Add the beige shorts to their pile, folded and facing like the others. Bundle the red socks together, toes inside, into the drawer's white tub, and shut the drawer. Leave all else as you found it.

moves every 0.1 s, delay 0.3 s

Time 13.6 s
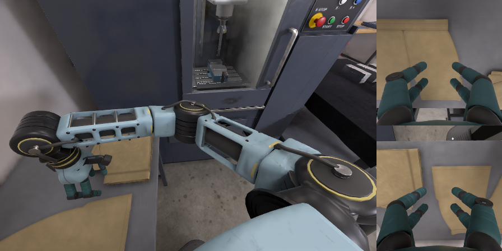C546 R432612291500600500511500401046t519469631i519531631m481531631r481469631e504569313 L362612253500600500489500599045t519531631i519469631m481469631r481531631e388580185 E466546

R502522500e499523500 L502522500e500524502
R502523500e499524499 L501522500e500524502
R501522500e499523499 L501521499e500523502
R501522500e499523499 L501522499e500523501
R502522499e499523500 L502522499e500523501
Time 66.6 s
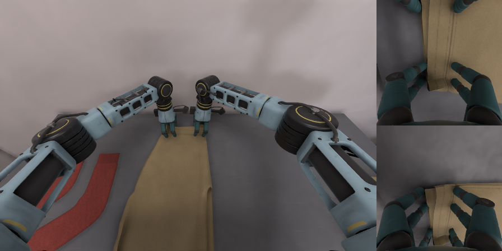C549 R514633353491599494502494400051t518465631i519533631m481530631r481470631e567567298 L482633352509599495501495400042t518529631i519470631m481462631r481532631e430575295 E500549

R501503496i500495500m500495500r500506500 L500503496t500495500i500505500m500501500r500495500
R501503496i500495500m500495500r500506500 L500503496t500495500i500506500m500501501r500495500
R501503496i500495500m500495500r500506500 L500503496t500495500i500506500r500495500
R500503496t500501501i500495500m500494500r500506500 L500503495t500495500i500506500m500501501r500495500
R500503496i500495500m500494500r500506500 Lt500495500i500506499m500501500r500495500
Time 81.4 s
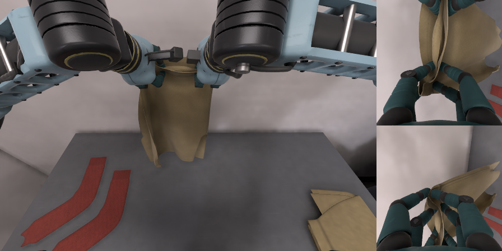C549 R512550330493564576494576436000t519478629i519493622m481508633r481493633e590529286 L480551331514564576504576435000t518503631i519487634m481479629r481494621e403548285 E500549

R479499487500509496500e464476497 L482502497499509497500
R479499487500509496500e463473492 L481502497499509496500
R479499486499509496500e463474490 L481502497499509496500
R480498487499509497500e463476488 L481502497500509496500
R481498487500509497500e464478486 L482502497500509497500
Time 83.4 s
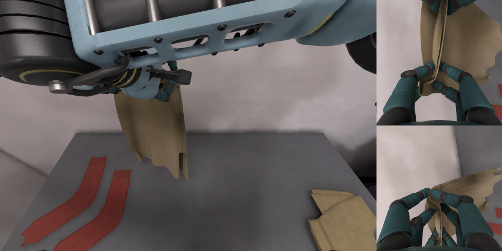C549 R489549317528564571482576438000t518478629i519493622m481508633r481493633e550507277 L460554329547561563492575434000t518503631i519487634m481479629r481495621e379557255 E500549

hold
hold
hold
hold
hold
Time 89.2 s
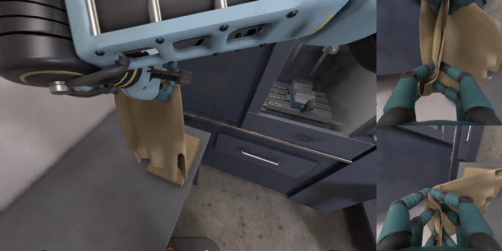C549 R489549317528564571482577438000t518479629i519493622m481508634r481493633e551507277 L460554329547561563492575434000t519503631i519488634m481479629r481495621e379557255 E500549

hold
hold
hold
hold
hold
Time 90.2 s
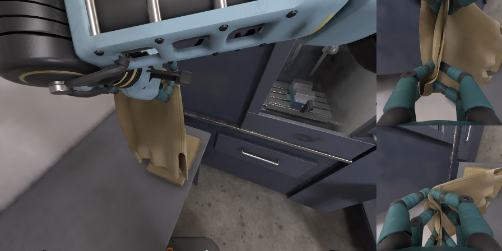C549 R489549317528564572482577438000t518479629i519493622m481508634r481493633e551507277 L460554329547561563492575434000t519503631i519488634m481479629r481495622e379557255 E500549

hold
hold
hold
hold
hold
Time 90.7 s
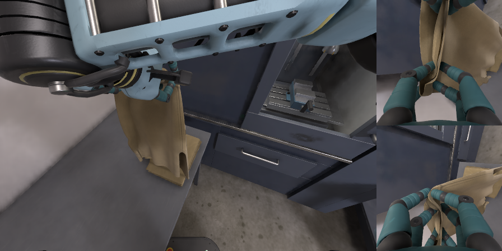C549 R489549317528564571482577438000t518479629i519493622m481508634r481493633e551507277 L460554329547561563492575434000t519503631i519488634m481479629r481495622e379557255 E500549

hold
hold
hold
hold
hold
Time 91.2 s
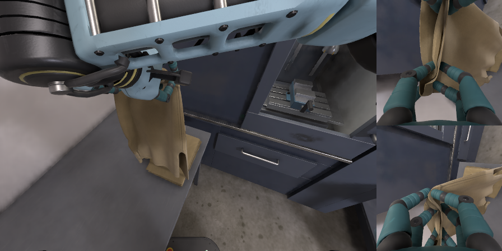C549 R489549317528564572482577438000t518479629i519493622m481508634r481493633e551507277 L460554329547561563492575434000t519503631i519488634m481479629r481495622e379557255 E500549

hold
hold
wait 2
R497499502 L497499503
R492500506500501500500e488499496 L492500507
R488500509e484497493 L489500511500501500500
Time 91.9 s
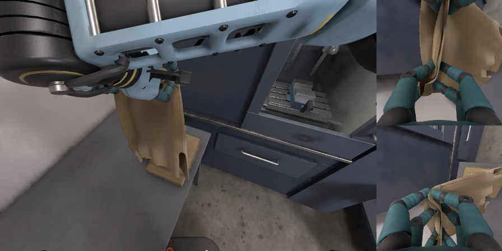C549 R489549317528564571482577438000t518479629i519493622m481508634r481493633e551507277 L460554329547561563492575434000t519503631i519488634m481479629r481495622e379557255 E500549

R487500511e483499493 L487500512
R487500511500501500500 L488500512500502500500
R489501511 L489501512
R490501510501502500500 L490501512501502501500
R491502510 L490502511
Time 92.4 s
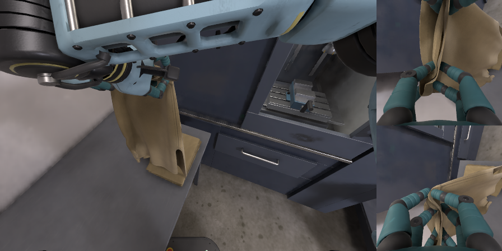C549 R485550321529564571482576438000t518479629i519493622m481508634r481493633e546507276 L456555333548561563491574434000t519503631i519488634m481479629r481495622e379557254 E500549

R491503508 L491503510
R493504508500501501500 L493504509500501500500
R496507509 L497507510
R501510511500501500500 L501510512
R505515513500501500500 L505514514500501501500
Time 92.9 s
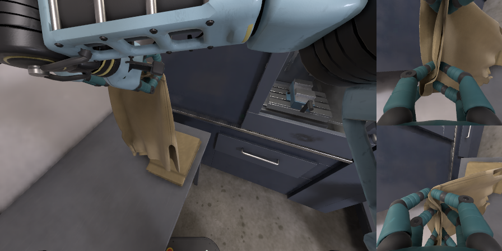C549 R480551326530564570481576438000t518479629i519493622m481508634r481493633e539509275 L451556339549561562489575434000t519503631i519488634m481479629r481495622e379558254 E500549

R507517514 L507517515
R509518514501501500500 L508518515
R509518514 L509518515501501500500
R509517513500501501500e504511511 L509517514
R508517512e504512512 L508516513501501501500
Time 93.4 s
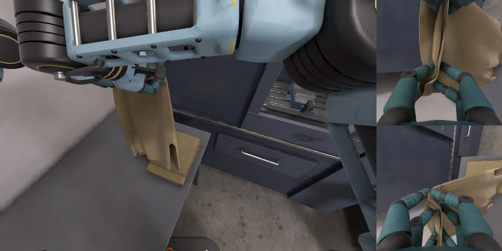C549 R480557332531565569479576438000t518479629i519493622m481508634r481493633e538513278 L451562345550562560488574434000t519503631i519488634m481479629r481495622e381560257 E500549

R508516512 L508515513
R509516512500500501500 L509515513500500502500
R509515512 L508514513
R509515512500501501500 L509514512
R509514512500501501500 L508513512500501501500
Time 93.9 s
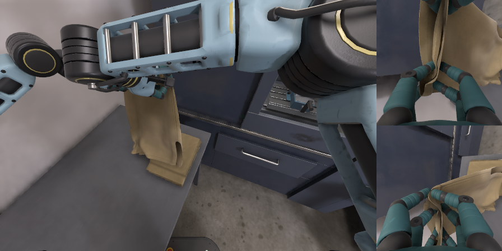C549 R483565339532565569478576439000t518479629i519493622m481508634r481493633e540517282 L455570352551562560487574435000t519503631i519488634m481479629r481495622e383563262 E500549

R509514511500501502500 L508513512
R509513511 L508513511500501501500
R509513510 L509513511500500502500
R509512510500500501500 L509511510
R509512509 L509510509
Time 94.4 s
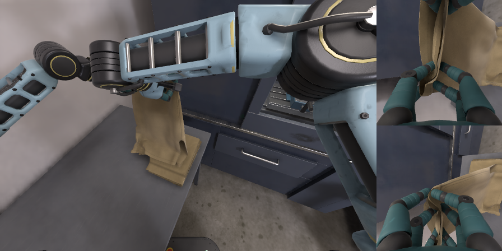C549 R487572345531566569476575439000t518479629i519493622m481508634r481493633e542520285 L458577358551563559485574434000t519503631i519488634m481479629r481495622e387566267 E500549

R509512508 L508510508500500501500
R509511507500500501500 L508510508
R508510507 L508509508500501501500
R508509506499501501500 L507508507
R506506504 L505505504500500501500
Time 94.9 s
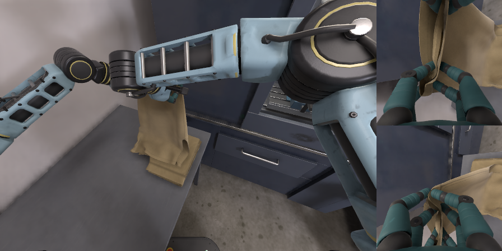C549 R490578350530566568475575438000t518479629i519493622m481508634r481493633e544523288 L461583364549564559484573434000t519503631i519488634m481479629r481495622e391569272 E500549

hold
Lr500483487
hold
hold
hold
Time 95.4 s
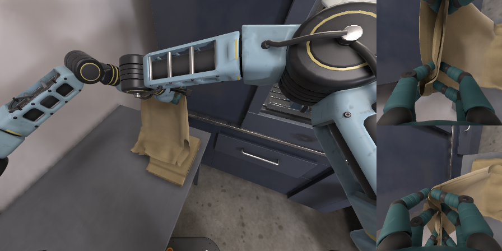C549 R492581352530567567474574438000t518479629i519493622m481508634r481493633e545525289 L463585366549565558483573434000t519503631i519488634m481479629r481495622e393570274 E500549

hold
hold
hold
hold
hold
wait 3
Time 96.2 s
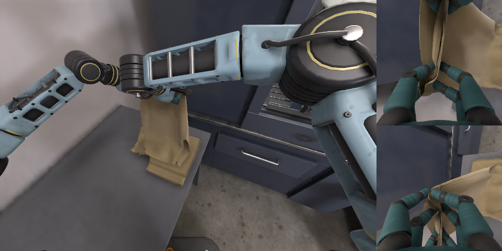C549 R492581352530567567474574438000t518479629i519493622m481508634r481493633e545525289 L463585366549565558483573434000t519503631i519488634m481479629r481495622e393570274 E500549

R501499498e502507504
Re505513507
R501496498e505514508 L501496498
R501491497501500500500e503507504 L500491496
R500486495 L499486494
R499484493501499500500 L498484492
R498482492 L498482492501499499500
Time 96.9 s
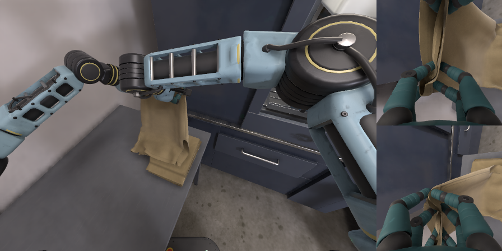C549 R492581352530567567474574438000t518479629i519493622m481508634r481493633e546528291 L463585366549565558483573434000t519503631i519488634m481479629r481495622e393570274 E500549

R498482492501499499500 L498482492
R498483491e496489493 L498482492
R498482491 L497483491
R498482490 L497482490e495492496
R497482490 L497482489501499500500
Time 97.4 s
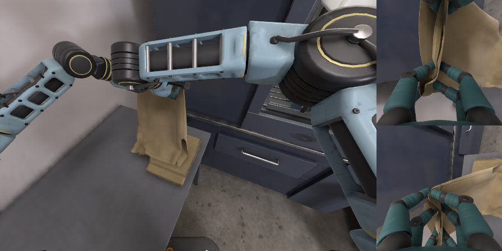C549 R491574350530566569475575438000t518479629i519493622m481508634r481493633e547526290 L462578363549564559484574434000t519503631i519488634m481479629r481495622e392568273 E500549

R497482488500499499500 L496482488
R497482488 L496483487
R496483487 L495483487500500499500
R496484487501500499500 L496484487500500499500
R496484486 L496484486500499499500
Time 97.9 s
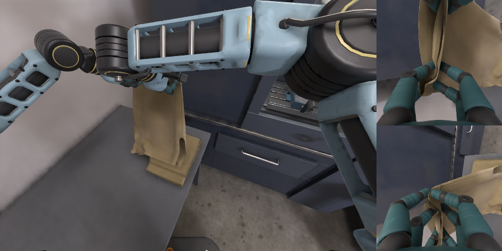C549 R489566346530566569476575438000t518479629i519493622m481508634r481493633e546521287 L460570359549563560485574435000t519503631i519488634m481479629r481495622e389565271 E500549

R496485486 L495485485
R496486485501499500500 L495486484
R495487484 L495487484501500500500
R495488483500499499500 L495487483501499500500
R495488483 L494488482
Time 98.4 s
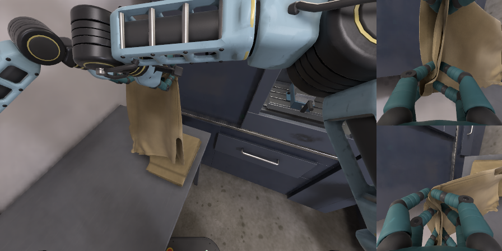C549 R486559340530565570478576439000t518479629i519493622m481508634r481493633e545518285 L457564354549562561487574434000t519503631i519488634m481479629r481495622e387563267 E500549

R494489482 L493489481
R494490480 L493490479500500500500
R494490478501499500500 L493490478
R494491477 L493491477500499500500
R493492477500499500500 L493492476
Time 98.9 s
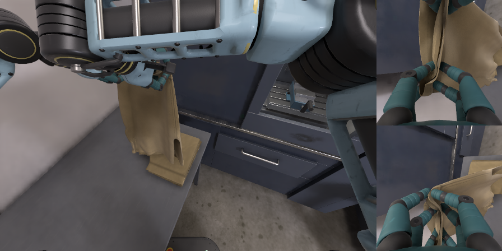C549 R483554333530565570479576439000t518479629i519493622m481508634r481493633e543515282 L454559346548562562488575435000t519503631i519488634m481479629r481495622e383560262 E500549

R493494477 L492494476
R492497476e491493489 L492497476
R492501475 L492501475
R492506475 L492505475
R492510476500500500500 L492509475
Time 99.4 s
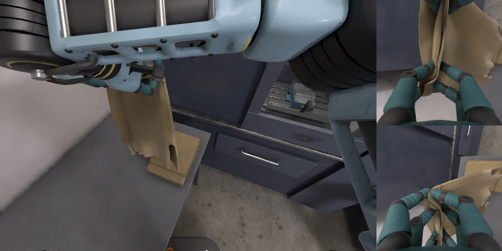C549 R479551324529565571480576439000t518479629i519493622m481508634r481493633e541513279 L450556337548561563489575435000t519503631i519488634m481479629r481495622e379558253 E500549

R494513480e491507502 L493513479
R497515486 L496515486
R500517494 L499517494
R503520501500501501500 L503519502500501501500
R505522506 L505520508
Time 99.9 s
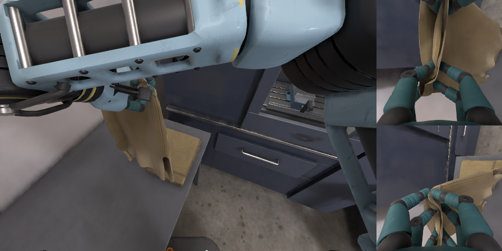C549 R476556314529564571480577439000t518479629i519493622m481508634r481493633e536513278 L446560327548561563489575435000t519503631i519488634m481479629r481495622e375553237 E500549

R507522509 L506521511
R507520511500501501500 L507519513500501501500
R508516512 L508515513
R508512513 L508511513
R509509514 L509508514501500501500
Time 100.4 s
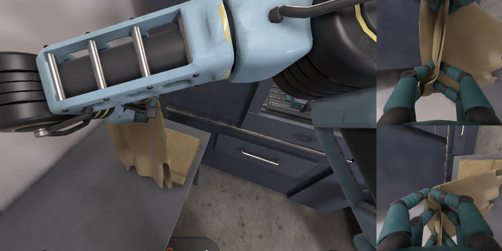C549 R477564317529564571479576439000t518479629i519493622m481508634r481493633e536515280 L447568329548562562488575435000t519503631i519488634m481479629r481495622e375553236 E500549

R510506515 L510506516
R511505517 L510505517
R511504518501500500500 L510504518
R511503518 L510503518
R510502517 L510502517e507507520
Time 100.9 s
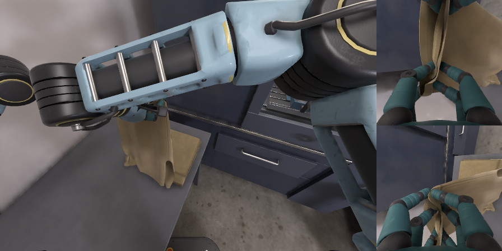C549 R480570324529565570478576439000t518479629i519493622m481508634r481493633e539518283 L451574337548562562486575435000t519503631i519488634m481479629r481495622e377559247 E500549

R510501516 L510502516
R510502515 L509501516
R510502515 L509501515
R509501514500501500500 L509501514500501500500
R509501513 L508501514
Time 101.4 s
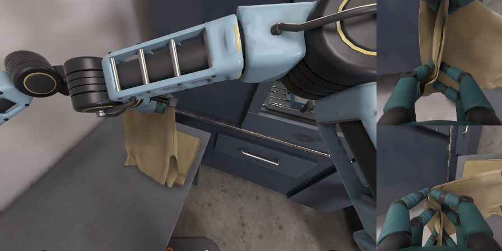C549 R484571332529564571478576439000t518479629i519493622m481508634r481493633e542519285 L455575345548562562486575435000t519503631i519488634m481479629r481495622e380562255 E500549

R508501512 L508501513
R508501512 L508500513
R508500511 L508500512
R508499511501501501500 L507500512
R507499509 L506499509501501500500
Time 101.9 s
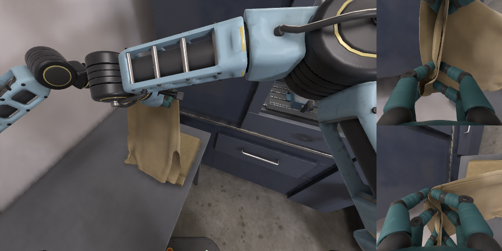C549 R487572339530565570478576439000t518479629i519493622m481508634r481493633e544520286 L458576352548562561486575435000t519503631i519488634m481479629r481495622e384565262 E500549

L504499505
hold
hold
hold
hold
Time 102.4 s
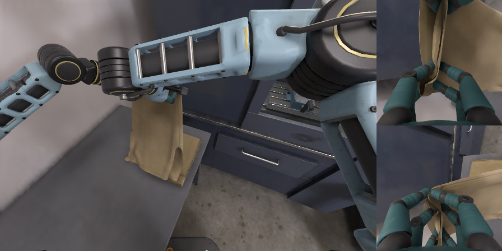C549 R489572343530564570476576440000t518479629i519493622m481508634r481493633e546521287 L460576356549562561485575436000t519503631i519488634m481479629r481495622e387566267 E500549

hold
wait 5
R504499504 L504499503500500501500
R506499509499500500500 L506499509
R509500514 L508499513
R510500515499500501500 L509499515499499501500
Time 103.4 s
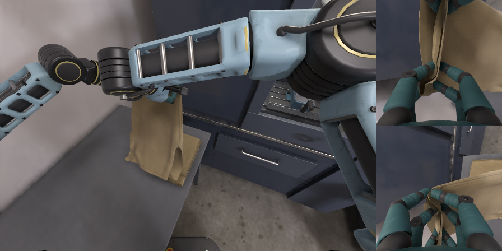C549 R489572343530564571477577440000t518479629i519493622m481508634r481493633e546521287 L460576357549562561486575436000t519503631i519488634m481479629r481495622e387566267 E500549

R510500515 L509499515
R510499515500499501500 L510499515
R510499515500499501500 L509498514500500502500
R511500515500499502500 L510499514
R512501515 L510499514500499502500
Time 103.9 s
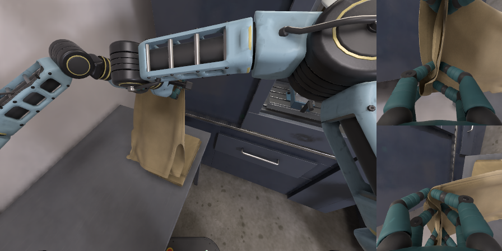C549 R492573349529566570476576439000t518479629i519493622m481508634r481493633e548522288 L463576362548563561485574435000t519503631i519488634m481479629r481495622e391567272 E500549

R512501514499500501500 L511500514500499501500
R512502513499500501500 L511501512500499502500
R512504512499499502500 L511503511
R512509511500499502500 L511506510500499502500
R512513510500499502500 L512510510500500502500
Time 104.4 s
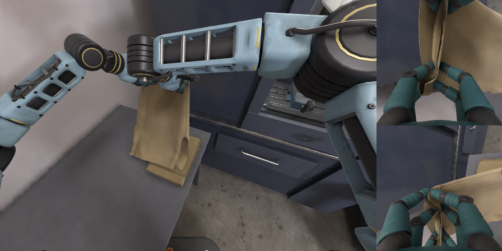C549 R496573356528567569475575438000t518479629i519493622m481508634r481493633e551524290 L467576370547565561484573434000t519503631i519488634m481479629r481495622e397567279 E500549

R512517510500500502500 L511514510500500502500
R512519510500500502500 L510518509500499502500
R511522509500499502500 L510520508500499502500
R511522508500499502500 L510521508500499502500e511503507
R510523507500499502500 L510520507500500503500
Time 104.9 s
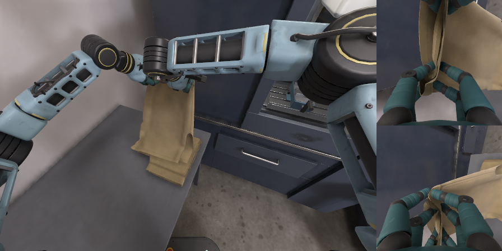C549 R501579363525568569474573437000t518479629i519493622m481508634r481493633e556528292 L472581376544566560482572433000t519503631i519488634m481479629r481495622e404568284 E500549

R510522507500500503500 L509519507
R510521506 L509518506500500502500
R510520506500499502500 L508518505500499502500
R509519505500499502500 L508517505500499502500
R509519505500499502500 L508517504501499502500
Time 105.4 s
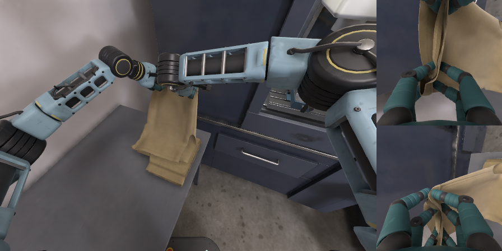C549 R505588367522569569472572437000t518479629i519493622m481508634r481493633e558531294 L475590379542568560481571433000t519503631i519488634m481479629r481495622e407570286 E500549

R509518504501500502500 L508516503501499502500
R508518503501500502500e503507502 L507516503501500502500
R507517503 L506515502500500502500
R507516503500499502500 L506515502500500502500
R506516502 L506514501500499502500
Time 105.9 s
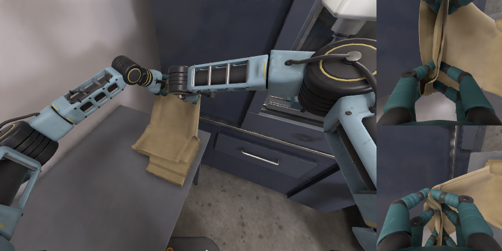C549 R508597370520570569471571436000t518479629i519493622m481508634r481493633e561536295 L478598382540569561480571433000t519503631i519488634m481479629r481495622e411572288 E500549

R507515501 L506514501
R506514501500500501500 L506513500
R505513500 L504511500501500502500
R504508500500500501500 L503507499
R502503499
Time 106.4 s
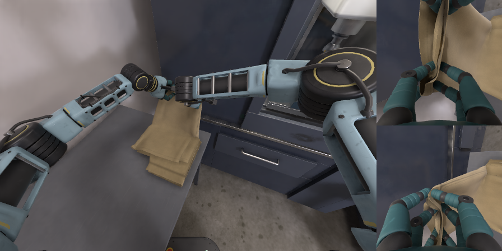C549 R511605372518570569470571436000t518479629i519493622m481508634r481493633e562539296 L481605384537570561478570432000t519503631i519488634m481479629r481495622e415575289 E500549

L501500499500500500500
hold
R501499498
hold
hold
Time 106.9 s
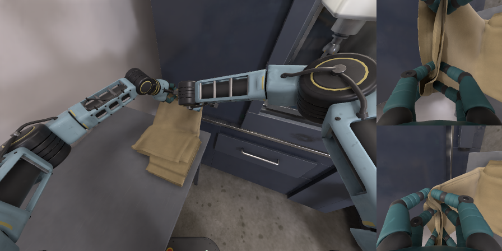C549 R512609372517570569469570436000t518479629i519493622m481508634r481493633e563541296 L482609384536570561477571433000t519503631i519488634m481479629r481495622e416576289 E500549

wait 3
R499502494 L499502494
R498505490 L497504490
R497507487 L496507486
R496508486 L495508485
R496509485 L495509485
R496510484 L495510485
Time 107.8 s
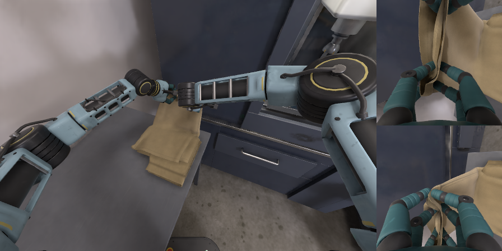C549 R511610371517570569469570436000t518479629i519493622m481508634r481493633e563541296 L481610383536570561477570433000t519503631i519488634m481479629r481495622e415576288 E500549

R496511484 L495511484
R495512483 L495512484
R495512483 L495512483
R495512482 L495512483
R495513482 L494513482
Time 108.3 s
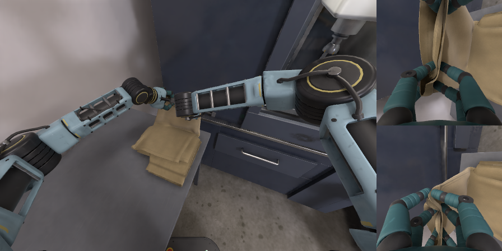C549 R509614365517570569469571436000t518479629i519493622m481508634r481493633e563542297 L479614377536570561477571433000t519503631i519488634m481479629r481495622e410579284 E500549

R495514482 L494514482e489502491
R495515482 L494515482
R495515482e491506501 L494515482
R494516482 L494516482
R494516482 L494516482
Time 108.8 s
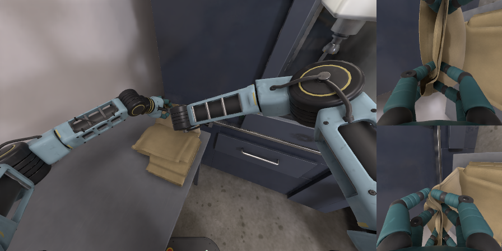C549 R506620358517570569469571436000t518479629i519493622m481508634r481493633e561544297 L476620370536570562477571433000t519503631i519488634m481479629r481495622e404581280 E500549

R494517482 L494517482
R495517482 L494517482
R495517482 L494518482
R495517482 L494517482
R495517482 L495517483
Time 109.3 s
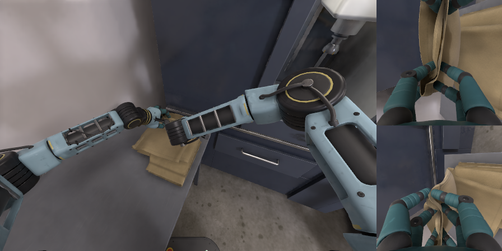C549 R504628350517570569469571436000t518479629i519493622m481508634r481493633e557548298 L473628363536570561477571433000t519503631i519488634m481479629r481495622e399583274 E500549

R495517482 L495517483
R495516483 L495516483
R495516483 L495516483
R495516483501500500500 L495516483500500500500
R496516484 L495515484
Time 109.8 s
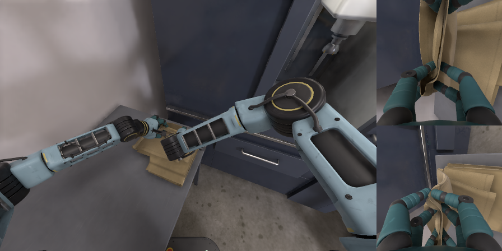C549 R501636343517570569469571436000t518479629i519493622m481508634r481493633e554553298 L471636355537570561477571433000t519503631i519488634m481479629r481495622e396586269 E500549

R496515485 L495515485501500500500
R496514485e491510498 L495515486
R496514486e491510498 L496514486
R496513486e493513498 L496513486e496502492
R497513487501500500500e498516498 L496512487
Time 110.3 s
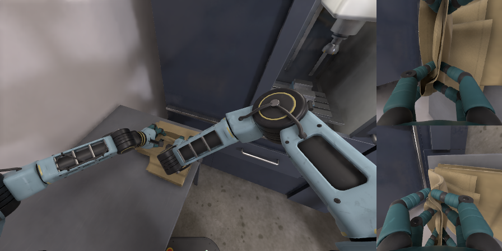C549 R498643336517569570469571437000t518479629i519493622m481508634r481493633e550558297 L468643349537570562478571433000t519503631i519488634m481479629r481495622e393588264 E500549

R497512487e497519497 L497511488
R497512488 L497512488500500500500
R497510490 L497510490
R499506493 L498507493
hold
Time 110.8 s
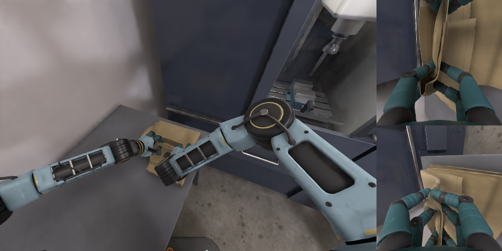C549 R496649331517569571469572437000t518479629i519493622m481508634r481493633e547564296 L466649343537569562478571434000t519503631i519488634m481479629r481495622e391589260 E500549

R501500498
hold
hold
hold
hold
R502499499
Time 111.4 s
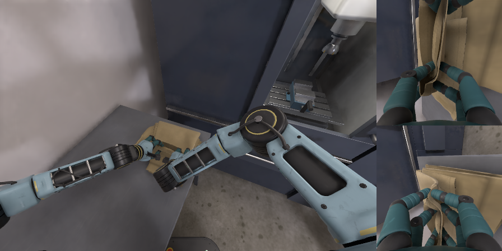C549 R495652329517569571469572437000t518479629i519493622m481508634r481493633e546567296 L465652341537569562478571434000t519503631i519488634m481479629r481495622e391590258 E500549

R502499500
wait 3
R500502496 L500501497501500500500
R499504493 L499503494
R498506490 L498506490
R498507488e497513497 L497507489
